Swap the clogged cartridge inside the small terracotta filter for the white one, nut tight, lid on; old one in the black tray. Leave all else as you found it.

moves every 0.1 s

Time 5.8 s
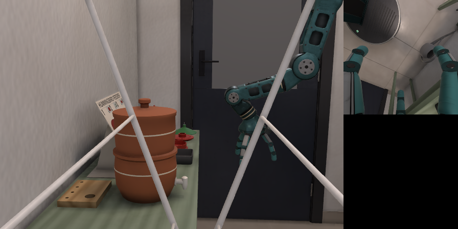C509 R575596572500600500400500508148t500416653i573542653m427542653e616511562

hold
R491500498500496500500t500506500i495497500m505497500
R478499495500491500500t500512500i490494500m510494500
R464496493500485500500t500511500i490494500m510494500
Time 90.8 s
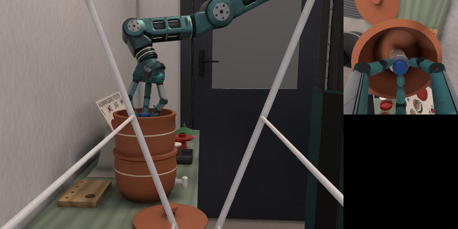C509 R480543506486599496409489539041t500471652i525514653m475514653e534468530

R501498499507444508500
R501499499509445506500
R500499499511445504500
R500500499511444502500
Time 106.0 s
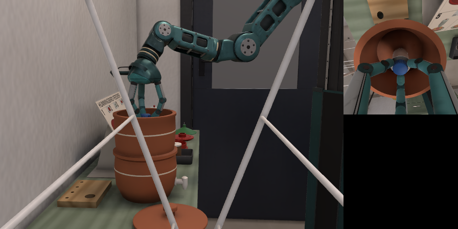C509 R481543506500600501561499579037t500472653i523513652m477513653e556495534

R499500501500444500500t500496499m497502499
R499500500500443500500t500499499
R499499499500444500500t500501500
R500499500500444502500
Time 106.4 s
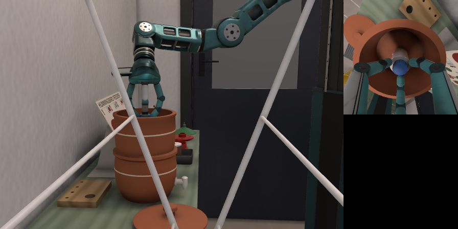C509 R480543506498600501480499598042t500470652i526515652m475515652e544484535

R500499500500444504500
R501499500500445507500
R502498500500448508500
R502499500501467506500
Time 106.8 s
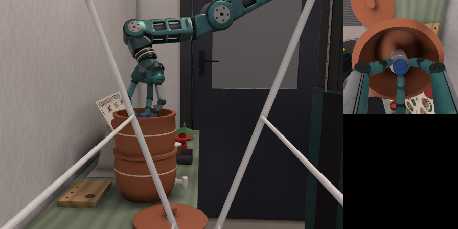C509 R480543506489599496417493556042t500470653i526515652m475515652e535471532

hold
R500500499500499500500
hold
hold
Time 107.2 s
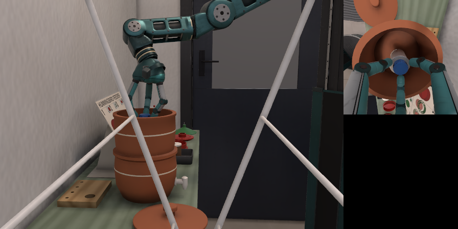C509 R480543505488599496415492553042t500470653i526515652m475515652e535470531

hold
hold
Rt500505500i496498500m504498500
R500501500
Rt500505500i496498500m504498500
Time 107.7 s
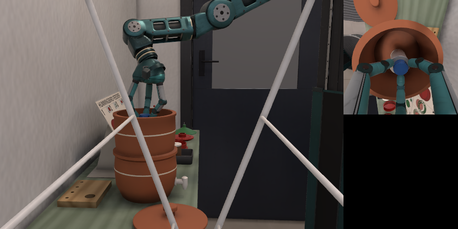C509 R481543505488599496415492553035t500475653i523513652m478513652e535470531

R500500500500501500500t500505500i496497500m504498500
Rt500505500i496498500m504498500
Rt500501500i496497500m504498500
Rt500502499i498499499m501499499
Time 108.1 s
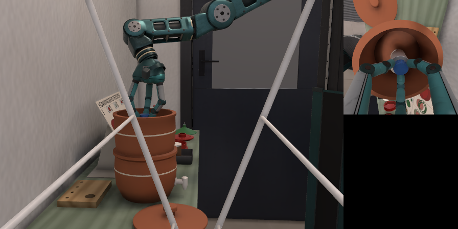C509 R481543505488599496416492554030t500477653i521512653m480512653e535470531

R500500501500501500500t500510495i488493494m511494494
Rt500519491i478487487m521488488
R500500500500505499500t500524488i472484482m527485483
R499499500500524495500
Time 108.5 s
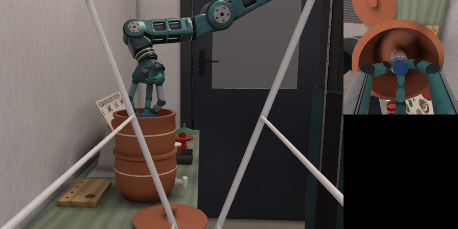C509 R480544505490599497421494560026t500479652i519511652m482510651e536471532

R498499500499544492500
R498499500499554492500
R499499501500556494500i474485484
R499499501500555497500
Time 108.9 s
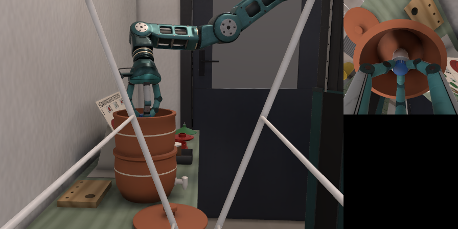C509 R480544505500600501477499597026t500478652i518511651m482510651e541480535

R500498501500556500500
R500498501500556501500
R500499501499555501500
R500498501500555501500
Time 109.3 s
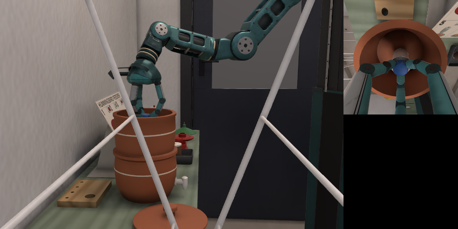C509 R480544505500600500565500576026t500478652i518510651m482510651e554494535

R500498501500552501500
R500498500500533501500
R500498501500512501500
hold
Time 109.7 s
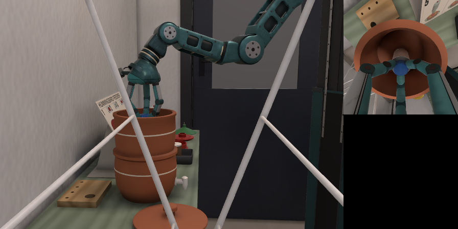C509 R480544505500600500589500545026t500479652i518511651m482510651e559497532

hold
Rt500512495i487492493m514492493
Rt500499500i499500500m501500500
Ri501500500m499500500
R500499501500497499500t500499500i501501500m499500500
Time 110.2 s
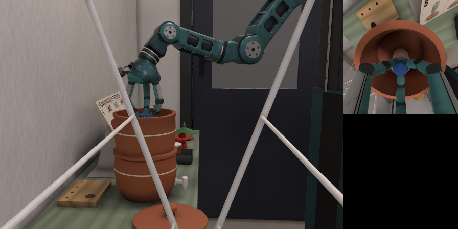C509 R480543506499600500589501545030t500476653i520511652m479512652e559497532

R500500500500482499500t500499499i502501499m500500499
R500500500500467499500t500498499i502501500m499500499
R501500500500460500500t500495499i504503500m496502499
R500500500499458500500t500495500i504502501m495503500
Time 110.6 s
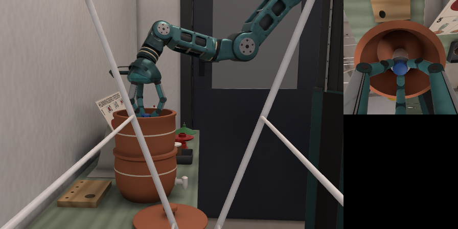C509 R480543506500600501563500577034t500474652i522513651m478513652e555495535

R500500500499458499500
R500500501500462499500m498501501
R500500500500476500500
hold
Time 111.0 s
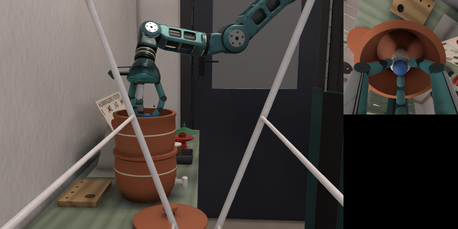C509 R480543506500600500515500599042t500471652i524514652m474515652e548488536

hold
hold
Rt500504500i496498500m505497500
hold
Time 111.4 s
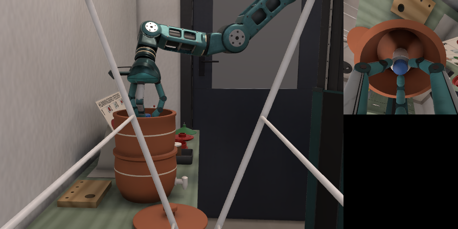C509 R480543506500600500515500599038t500472652i523513652m476514653e548488536

Rt500504500
Rt500504500i496498500m505497500
R500500500500501500500t500504500i496498500m505497500
Rt500499500i496498500
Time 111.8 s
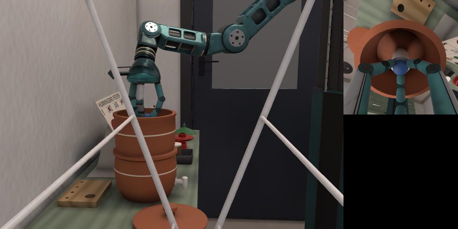C509 R480543506500600500516500599030t500476653i520511653m480512653e548488536

Rt500504499i495497498m506497497
R500500500500501500500t500513495i485491492m516491491
Rt500521490i476486485m525485484
R500500500500503500500t500522489i474485483m527484482
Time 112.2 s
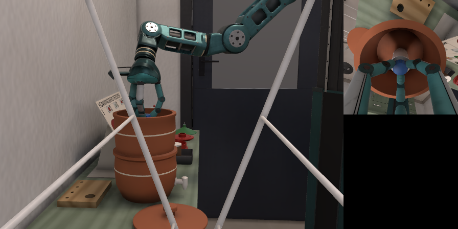C509 R480543506500600500518500598027t500477652i518511652m482511652e548488536

R500500500500518500500i474485483
R500499500500533500500
R500499500500540500500i476486484
R499498499500542501500m525485484
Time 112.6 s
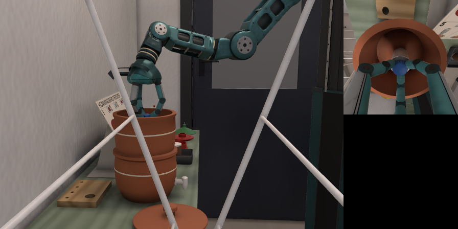C509 R481544506501600500561499579026t500477652i518510651m482510652e554493535

R499498500500542501500
R499498500500539501500
R499498499500525501500
R498498498500510501500i478487486m526484483
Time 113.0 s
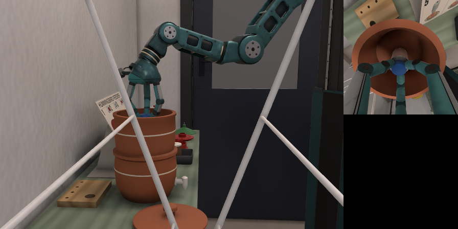C509 R481544506500600500589500546026t500476652i516509651m482510652e559497533

hold
Ri479487487m525484484
Rt500518492i483489490m519488488
Rt500506498i494496497m507496497
R498498499500500500500t500499500i500500499m499500500
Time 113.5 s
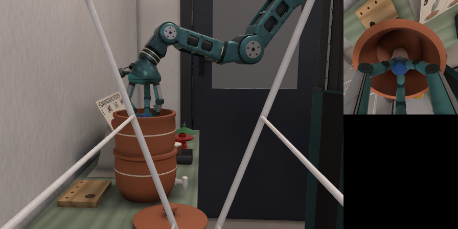C509 R481544506500600500589500545027t500476652i518510652m481511652e559497533

Rt500498500i500500499
R499498500500499500500t500497500i500500499m499501500
R499499500t500497500i500500499m499500499
R500500500500497500500t500496500i502501499m498501499
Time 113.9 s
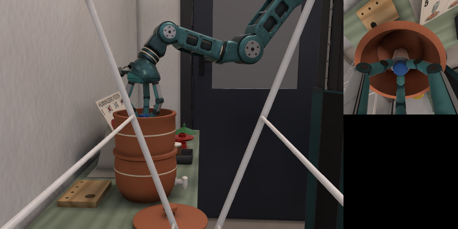C509 R480543506500600500589500546034t500472652i520511651m478512652e558497533

R500500500500487500500t500499500
R501501500500477499500
R501501500501472499500i502501501m498501500
R500500500500473500500i503502501m498501500
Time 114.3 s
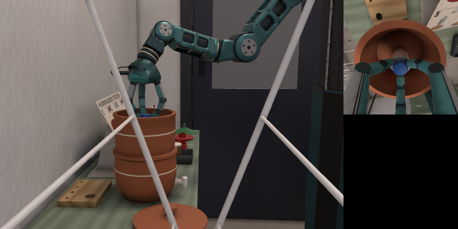C509 R480543505500600501572500569036t500472652i521512651m477513652e556495534

R499499500499483500500t500499500
R500500500i503502501m498501501
hold
hold
Rt500502500i499499500m502499500
